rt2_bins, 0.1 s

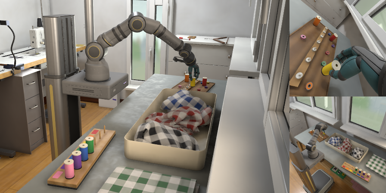R 547 292 114, 2 5 -100, 46 89 5, 22, tips 13 22 104, 20 58 105, 5 56 105. Base. Camera 774 -1443 580, -28 91 -32, 95 30 2

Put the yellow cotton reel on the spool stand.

0 126 113 139 128 128 120 231 128 128 128 128 128 128 128 128 128 128 128 128
